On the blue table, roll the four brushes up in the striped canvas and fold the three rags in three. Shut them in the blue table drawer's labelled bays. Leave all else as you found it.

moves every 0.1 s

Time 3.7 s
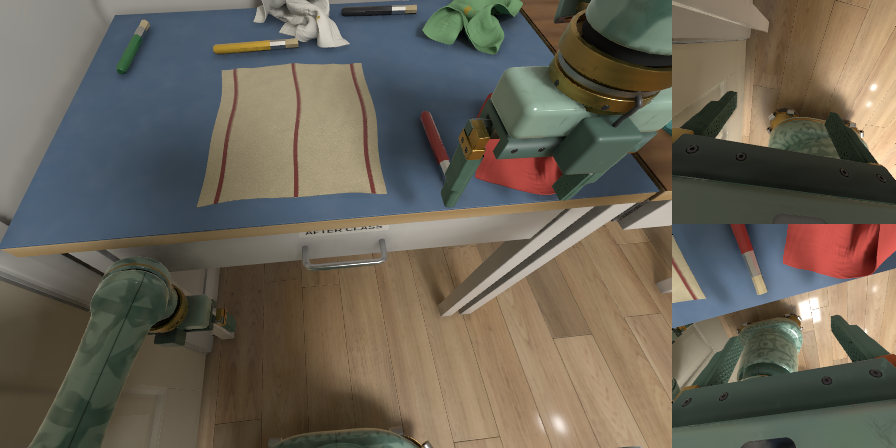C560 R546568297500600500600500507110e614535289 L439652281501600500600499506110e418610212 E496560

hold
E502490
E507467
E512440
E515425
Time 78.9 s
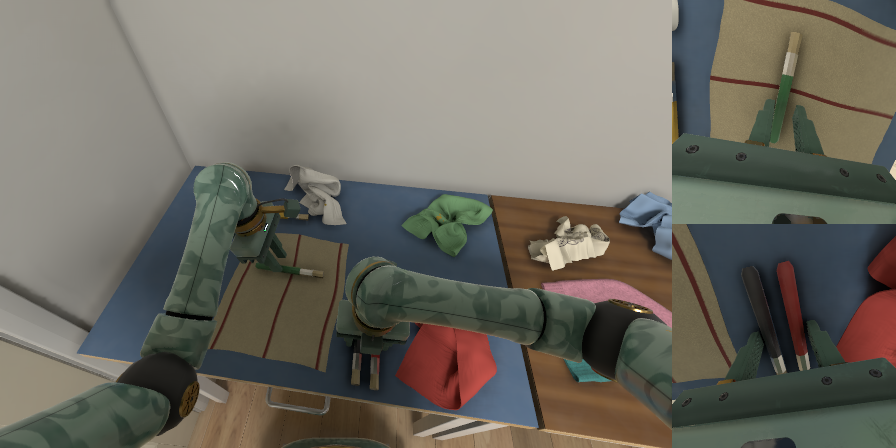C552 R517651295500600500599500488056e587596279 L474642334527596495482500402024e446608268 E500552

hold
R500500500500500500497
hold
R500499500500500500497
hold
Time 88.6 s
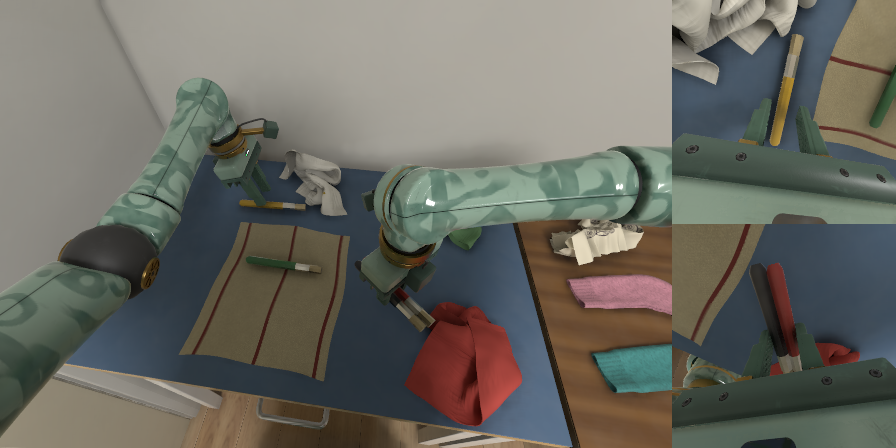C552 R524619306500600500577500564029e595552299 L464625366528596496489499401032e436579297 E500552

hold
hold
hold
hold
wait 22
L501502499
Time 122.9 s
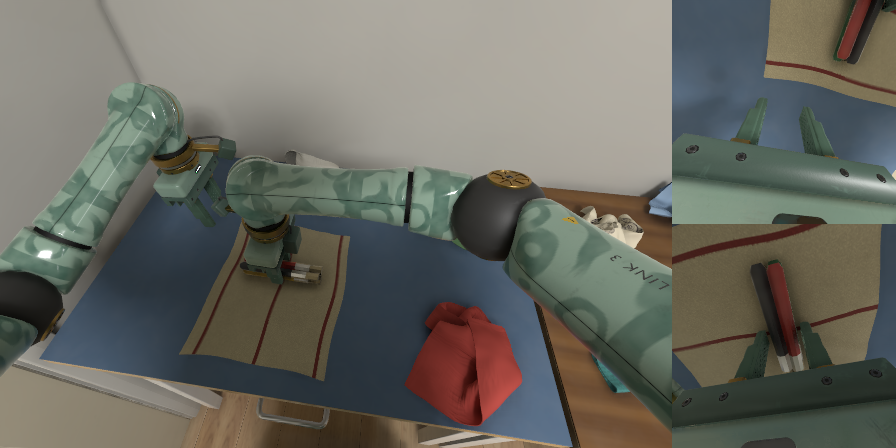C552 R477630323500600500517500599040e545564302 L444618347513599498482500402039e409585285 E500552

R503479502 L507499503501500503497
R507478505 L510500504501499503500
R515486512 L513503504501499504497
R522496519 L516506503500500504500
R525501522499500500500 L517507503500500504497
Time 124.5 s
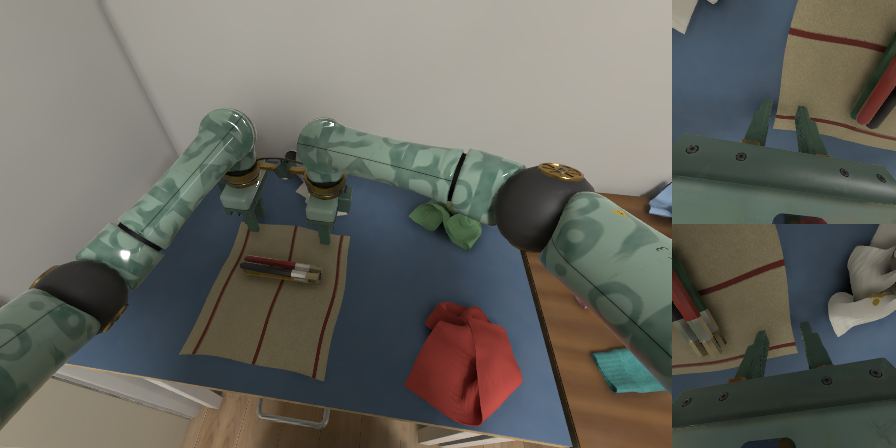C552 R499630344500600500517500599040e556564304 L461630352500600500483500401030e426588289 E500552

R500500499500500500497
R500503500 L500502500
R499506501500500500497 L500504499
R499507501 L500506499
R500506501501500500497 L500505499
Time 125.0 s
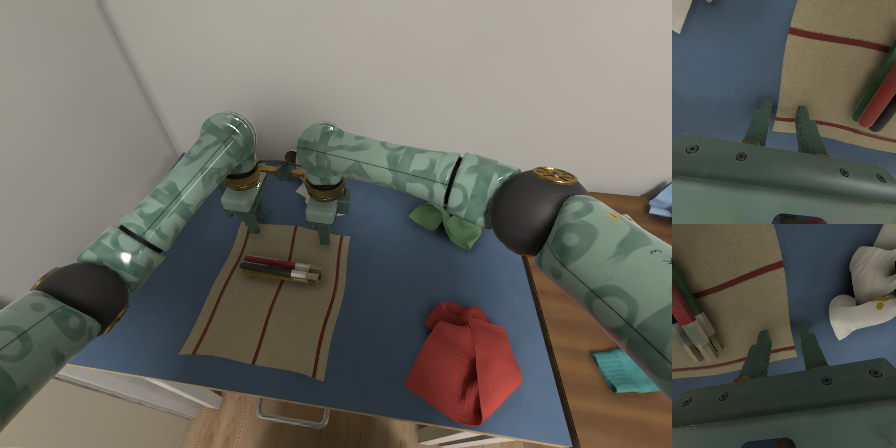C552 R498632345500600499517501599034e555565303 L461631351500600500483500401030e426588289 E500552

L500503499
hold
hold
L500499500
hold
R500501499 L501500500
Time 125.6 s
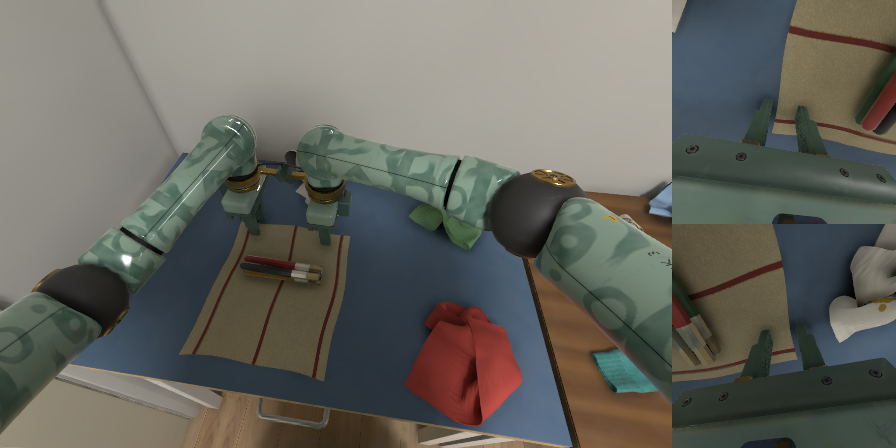C552 R498633345500600500517500599031e555565303 L461633351500600500483500401030e426589289 E500552

L501501500
R500502500 L500502499
R500502500 L500502499
R499502499 L500502499
R500502499 L500503500
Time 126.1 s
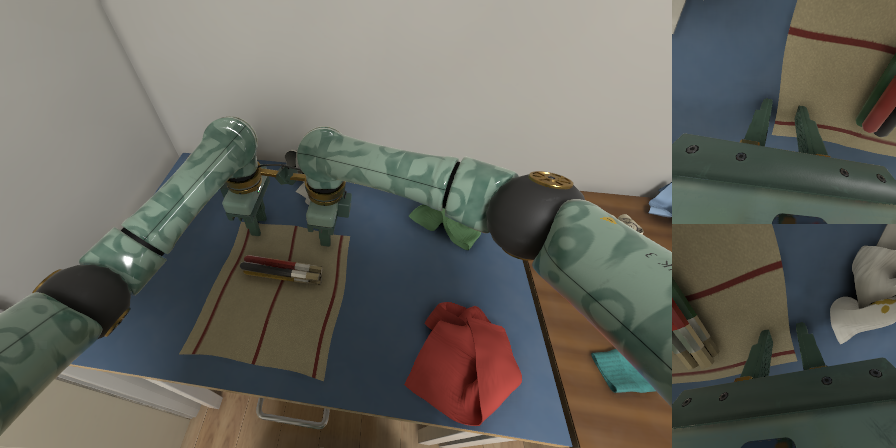C552 R498635345500600500517500599031e555566303 L461633352500600500483500401030e426589289 E500552

R500503500
R500503500
L500502500
hold
L500502499500500499500
R500502500
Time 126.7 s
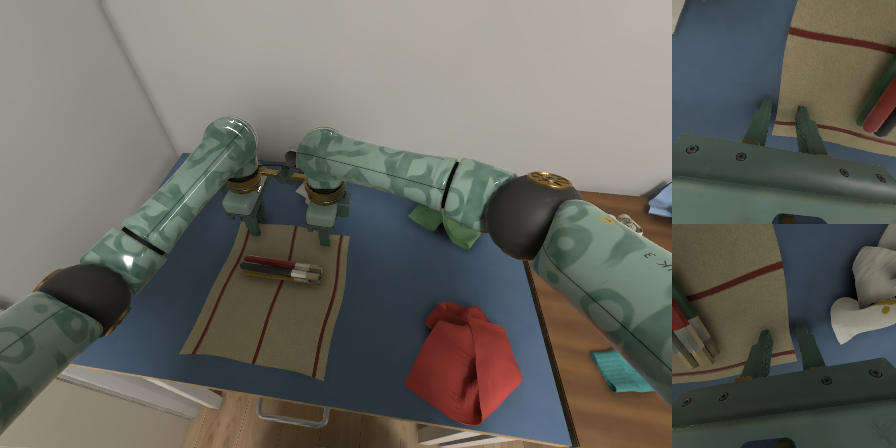C552 R498635345500600500517500599031e555566303 L461633352500600500483500401030e426589289 E500552

L500502500500500500500
hold
hold
R500502499500501500497 L500502499500500500497
R500502499500501500496 L500502499500500500496
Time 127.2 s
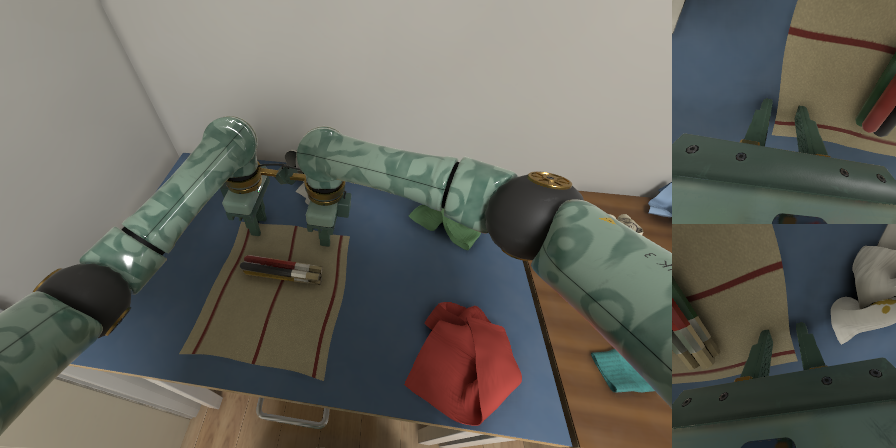C552 R498635345500600500518500598027e555566303 L461633352500600500483500401026e426589289 E500552

hold
R500502500500500500497 L500502499500500500497
hold
R500502500501500500497 L499502500500500500497
hold
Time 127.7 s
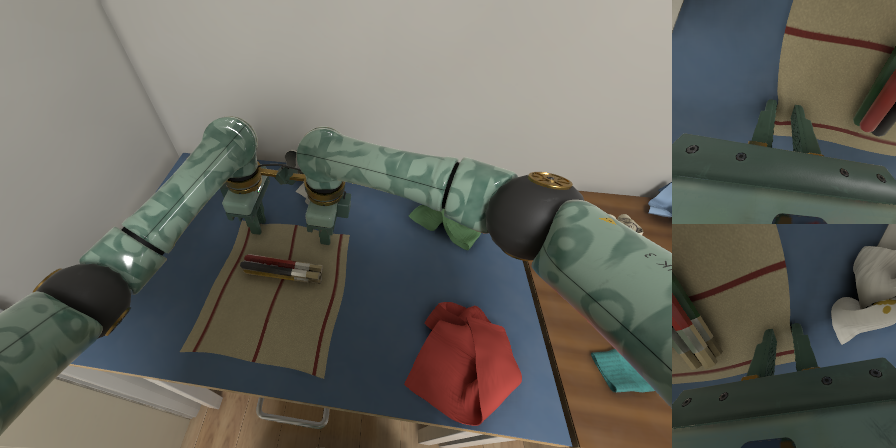C552 R498635345500600500518500598021e555566303 L461633352500600500483500402020e426589289 E500552

R501502500500500500497 L500502500500500500497
hold
R501503500500500500497 L500502500501500500497
hold
R501502500500500499497 L500502500500500500497
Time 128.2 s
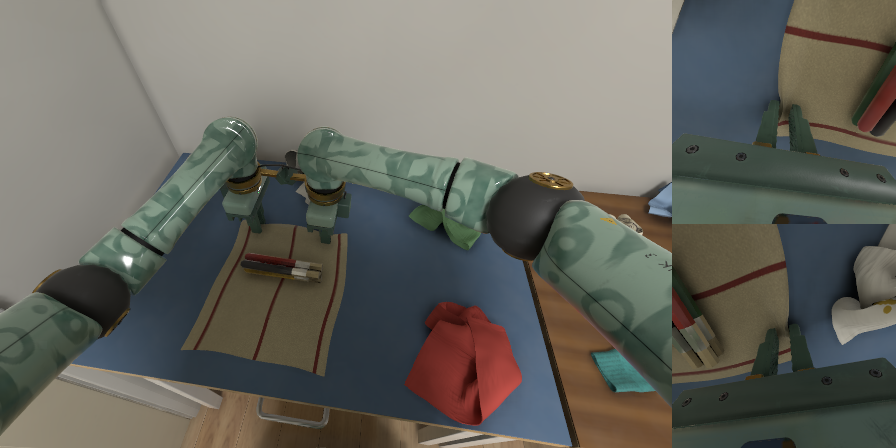C552 R498635345500600500518500598012e555566303 L461633352500600500483500402012e426589289 E500552

hold
R500503500500500500497 L500502500500500500497
hold
R501503500500500500497 L500502500500500500497
hold
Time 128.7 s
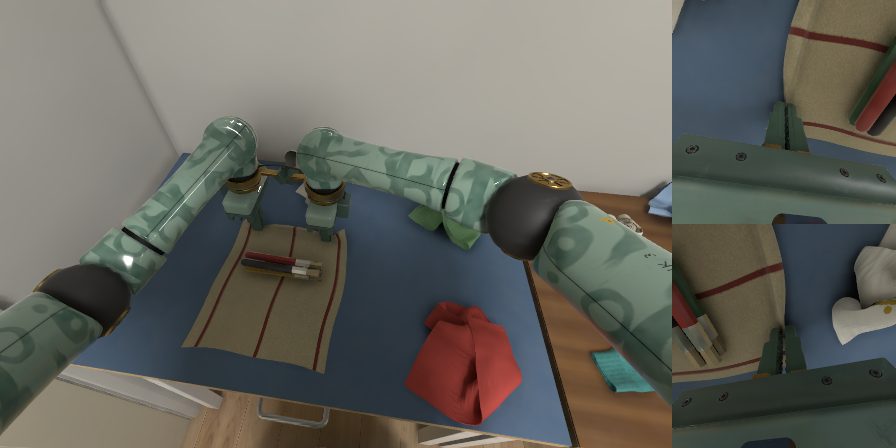C552 R498635345500600500517500598006e555566303 L461633352500600500483500402002e426589289 E500552

R501502500 L500503499
hold
L499502499
R501503499501500500508
hold
R501503499500500499500 L500502498
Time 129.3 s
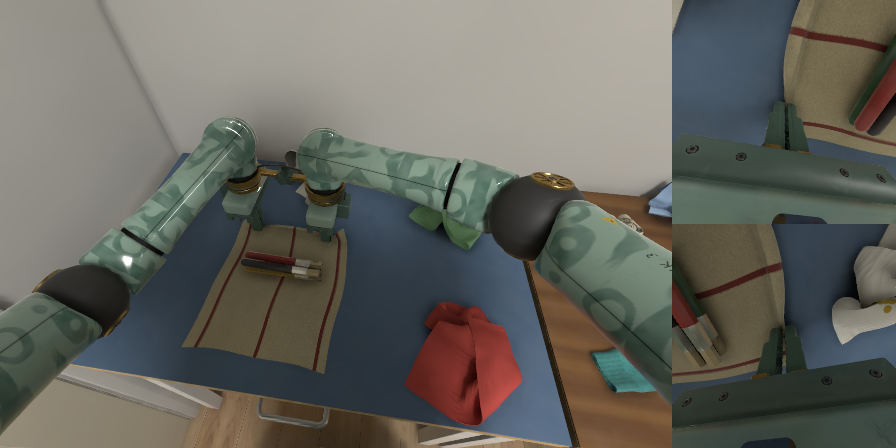C552 R498634345499600501517499598006e555566303 L461633351500600500483500402002e426589289 E500552

R501502498 L499503498
L499503498
R500503498
L499502498
hold
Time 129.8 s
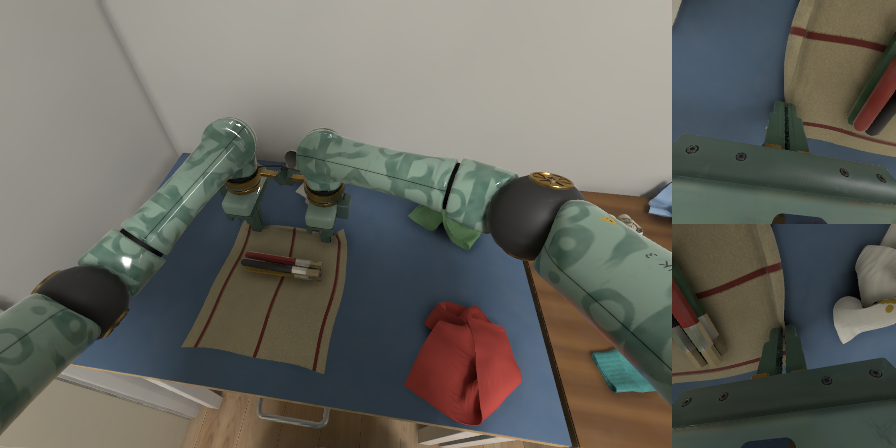C552 R498635344500600501518499598006e555566303 L461633351500600500483500402002e426589288 E500552

R500502498 L499503498
hold
R500502498 L499502497
R500503498
L499503498
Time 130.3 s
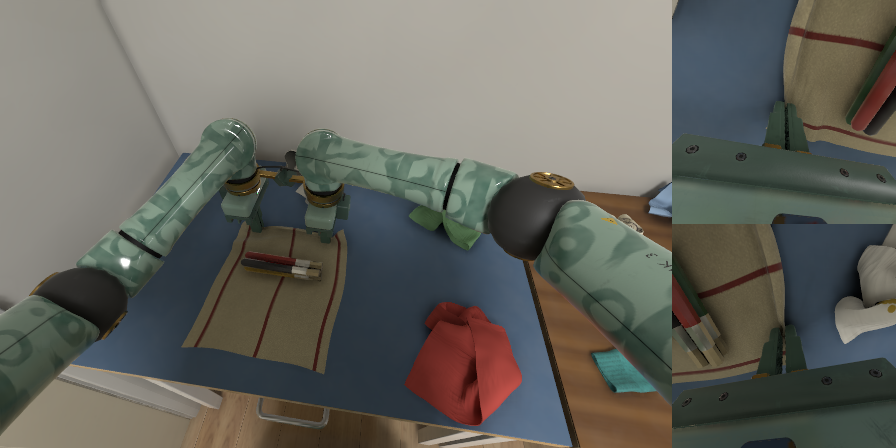C552 R498634344500600501517499598006e555566303 L461633350500600500483500402002e425589288 E500552

R501502498 L499503498
R501502497
L499503498
R500503498 L499503497
hold
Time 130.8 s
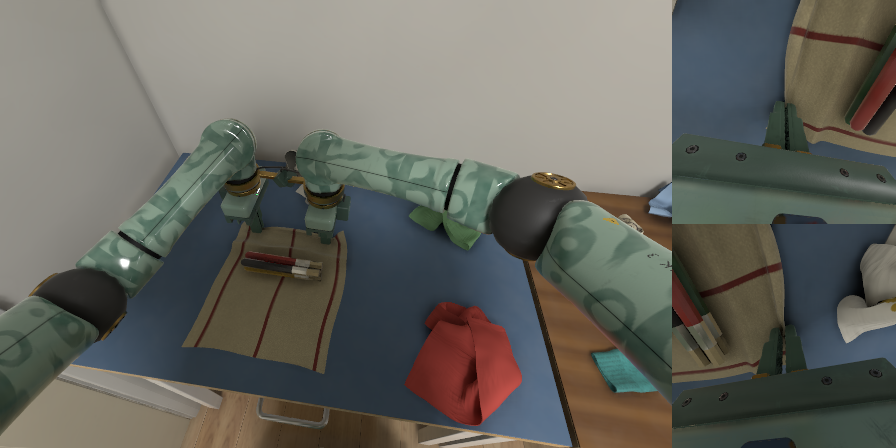C552 R498634343500600501517499598006e556566303 L461633350500600500483500402002e425590288 E500552

R500503498
L499502498
R500502498 L499503497
R500502497
hold
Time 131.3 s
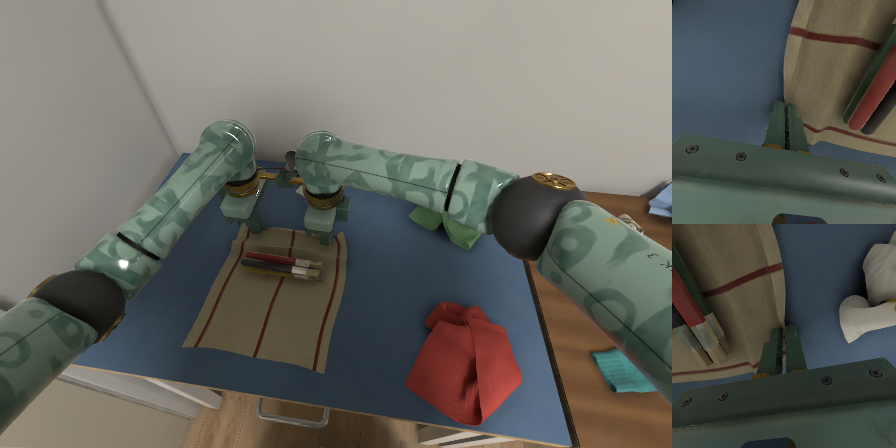C552 R498634343500600501517499598006e556566303 L461633349500600500483500402002e425590287 E500552

R501503498 L499503498
hold
R501503498 L499502497
hold
L499503498
hold
R500502499
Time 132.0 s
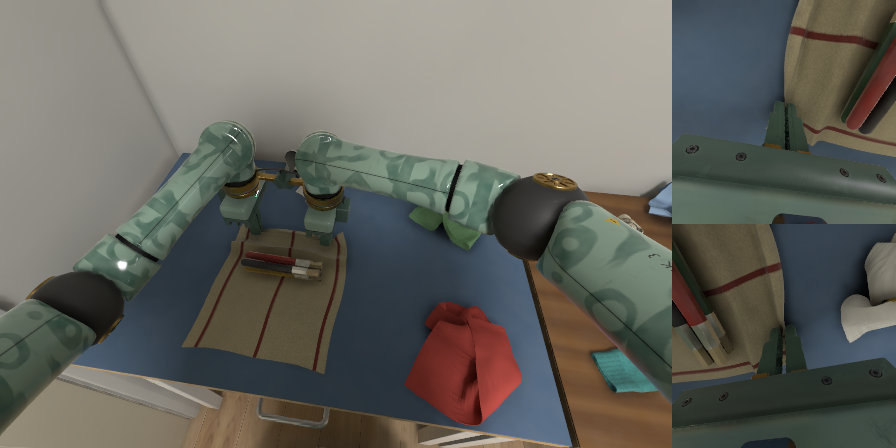C552 R498634342500600501517499598006e556566303 L461633349500600500483500402002e424590287 E500552

hold
R501503499
hold
L500502499
R501502499
hold
L500503499
R500503499
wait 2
R501503499500500500504 L500503499500500500497
hold
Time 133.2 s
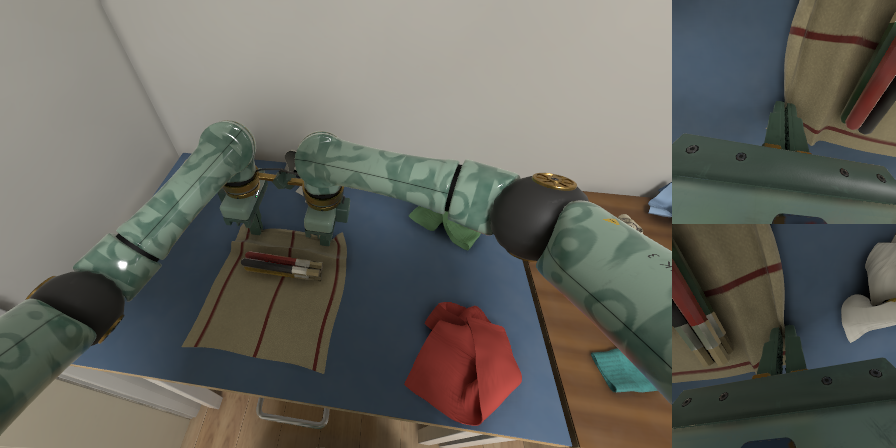C552 R498634342500600501517499598006e556566303 L461633349500600500483500402002e424590287 E500552

R501503499499500500504
L500503499500500500504
hold
hold
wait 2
R501500500501500500500 L500500499501500499500
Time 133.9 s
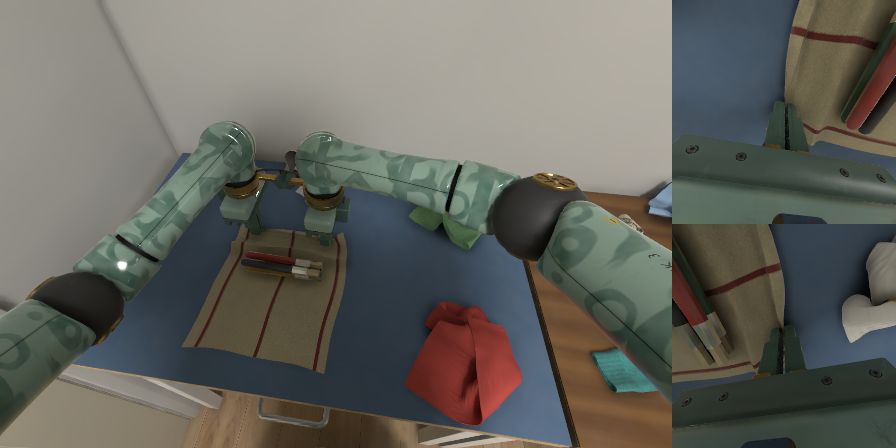C552 R498634342500600500517500598005e556566303 L461633349500600501483501402002e424590287 E500552

R501497500503500499500 L500497499502500499500
R500493499505500499504 L500493500504500499500
R500490499506500499504 L500489500505500499500
R500488500506500499500 L500487499506500499500
R500488500505500498500 L500488499506499499500
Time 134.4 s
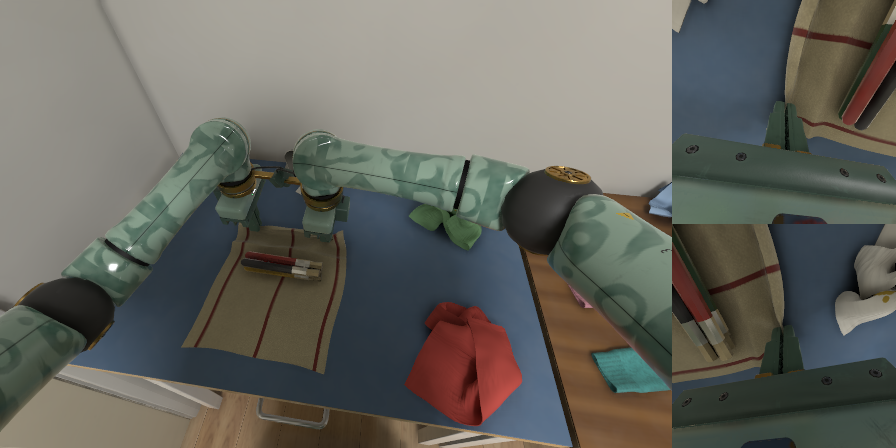C552 R498630342501600509517491598002e559564304 L461629348502600508483508402002e421591285 E500552

R500490500504500499500 L500490500505499500500
R500492500504500499500 L500493500503500500500
L501496500
hold
hold
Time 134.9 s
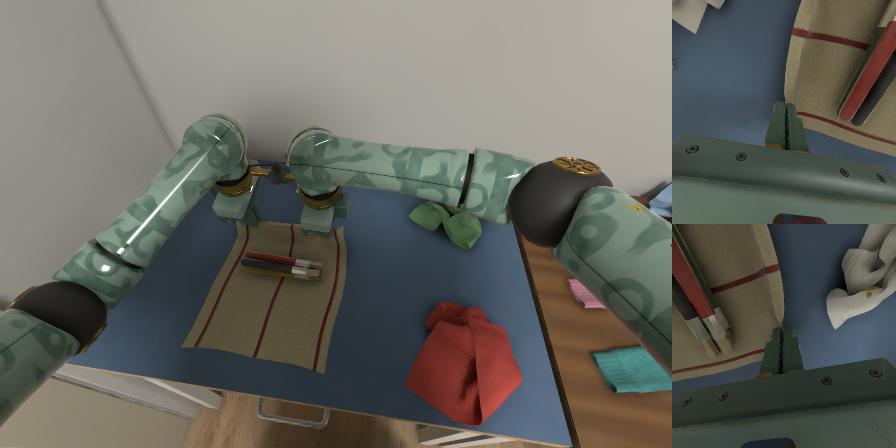C552 R498627342503599514517486597002e560562304 L461626349502599513483513402002e419591284 E500552

hold
R500497498501500500500 L500497497502500500500
R499495496503500500500 L499494495504500499500
R499492493505500499500 L499492493506500499500
R499490491506500499500 L499490492507500499500
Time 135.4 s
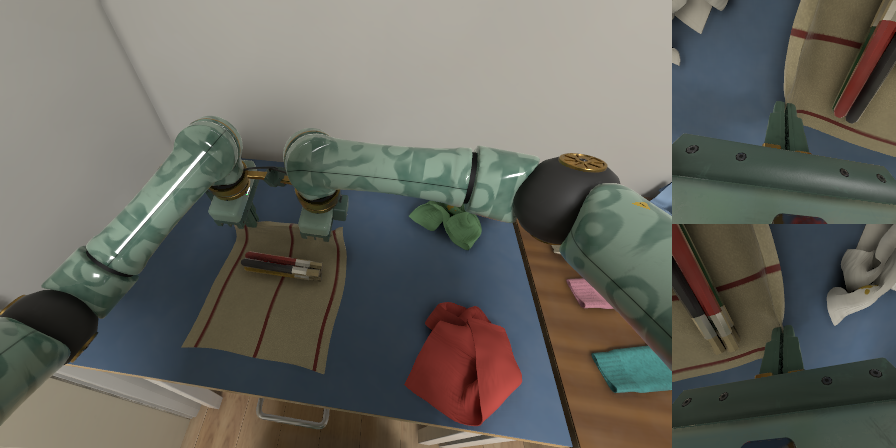C552 R497625341503598518517482597002e561561305 L461624347504598518483519403002e417592282 E500552

R499489491507500499500 L499489491507500499500
R499489491507500499500 L499490490507501499500
R499491489507500498500 L499491490508500499500
R499492489508500498500 L498493489508500499500
R498493489509500498500 L498493488508500499500
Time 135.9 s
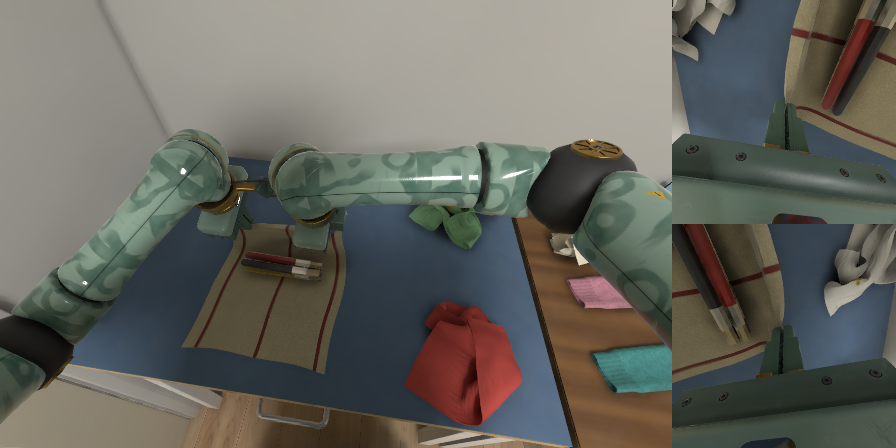C552 R496620335506594533516467593002e563558305 L460619341506594533484534407002e411595276 E500552

R498494488509500499500 L498494488508500499500
R498495487508500499500 L499495488508500498500
R499495488508500498500 L498496488509500498500e492508481
R499496488509500498500 L498497488509500499500
R498497488509500498500 L498498488509500499500
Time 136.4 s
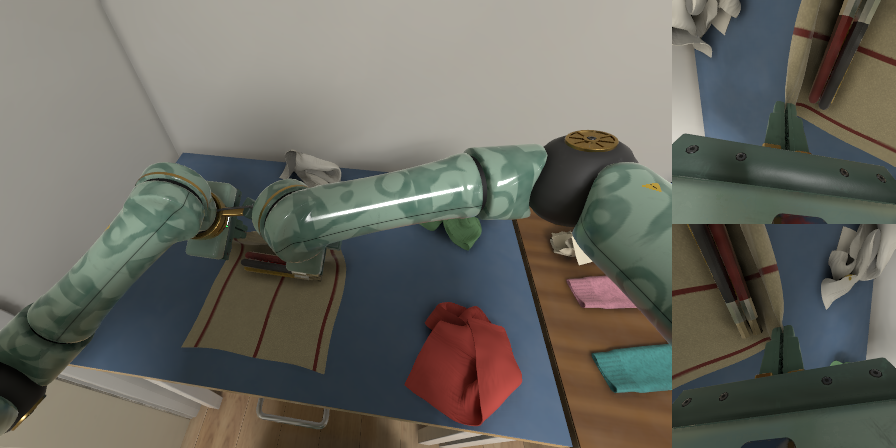C552 R495617329508588548515452586002e562555306 L459617335508587548485549414002e405599266 E500552

R498499488508500498500 L498499488508500499500
R498500488508500498500 L498499488508500499500
R498501488509500498500 L498501488509500498500
R499501489509500498500 L498501488509500498500
R498502489509500499500 L498502489509500499500
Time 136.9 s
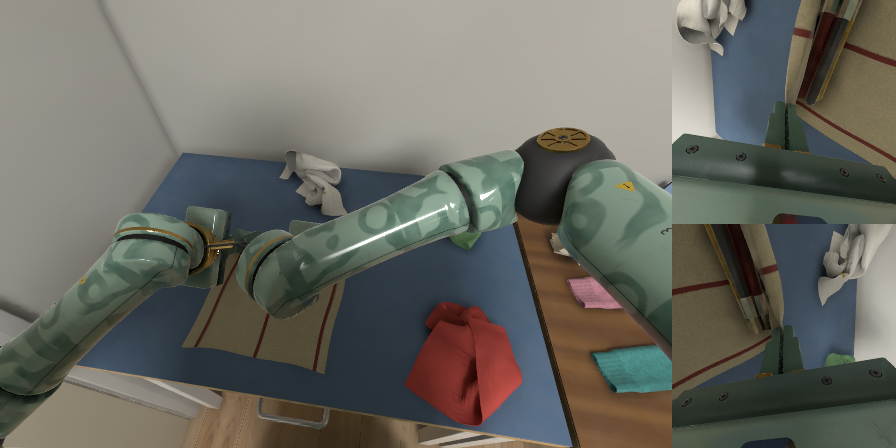C552 R494617323511579561513438577002e556555306 L458617329511578561487562423002e399600255 E500552

R499503489509500499500 L498504490508500499500
R499505490509500498500 L499506490508500499500
R499506491508500498500 L499506490509500498500
R499507491508500498500 L498507491509500498500
R498507492509500499500 L499507492509500499500
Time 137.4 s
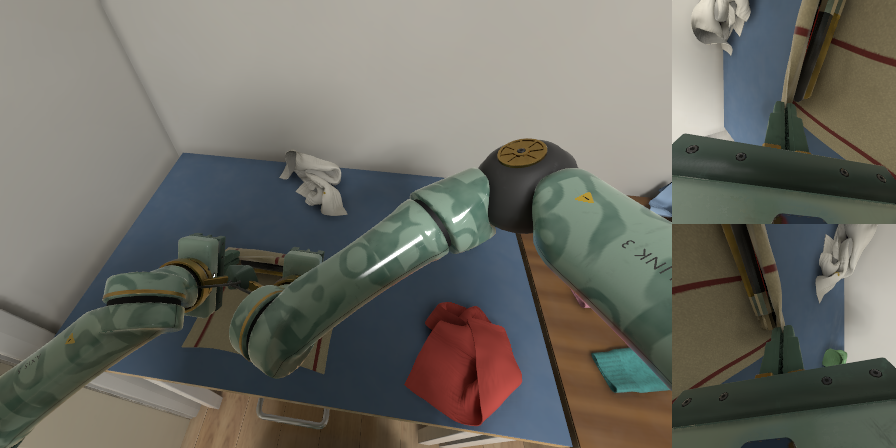C552 R493620318513569571512427568002e548556305 L457620324513568572489573433002e393600243 E500552

R499507494509500499500 L499508494509500499500
R500507495508500499500 L500507495509500498500
R499506496507500499500 L499506496507500499500
R499504497505500499500 L500504497505500499500
R500502499 L500502499
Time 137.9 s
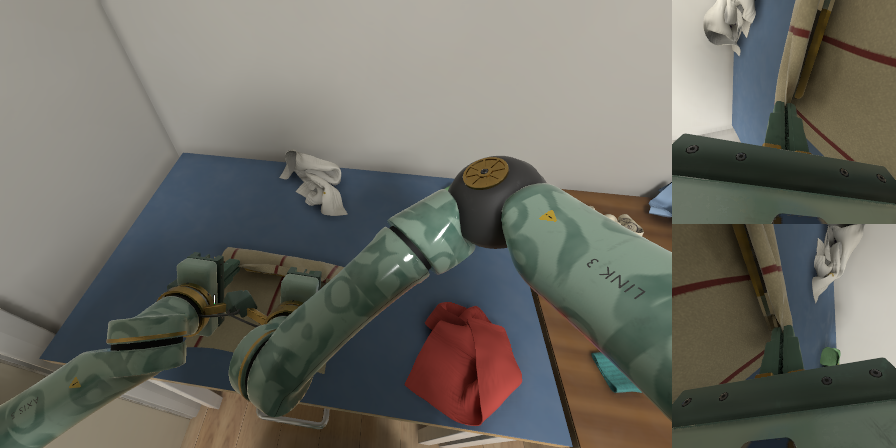C552 R493624315514558580510418557002e542560302 L457623322514557581491582444002e391599235 E500552

R500500500501500500500 L500501499
hold
hold
R500500499500500500512
hold
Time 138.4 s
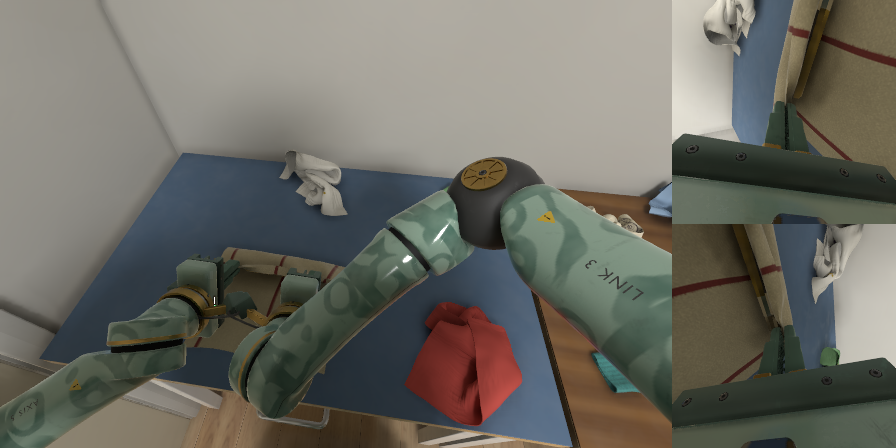C552 R493624315514558581510418557014e541560302 L457623322514557581491582444002e390599234 E500552

hold
hold
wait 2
Le507506492
Le517514482
L501500499e525519475
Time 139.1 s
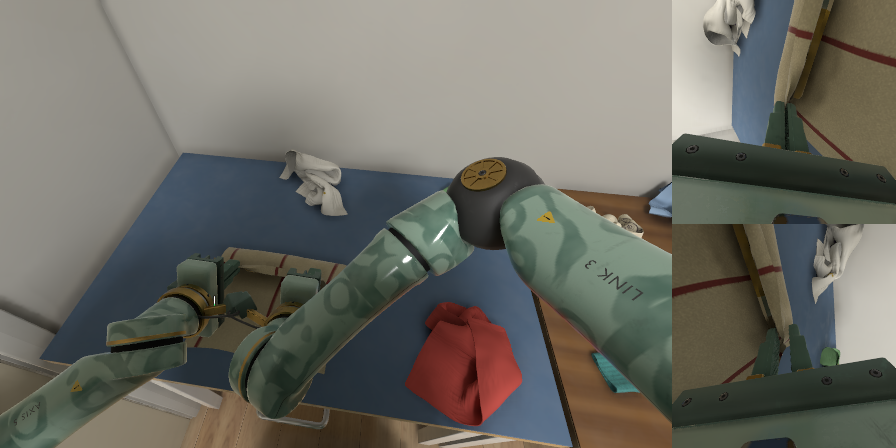C552 R493624315514558581510418557014e541560302 L457623322515557581491582443002e394602231 E500552

Le530519474
Le533518474
Le536517475
Le529512481
hold
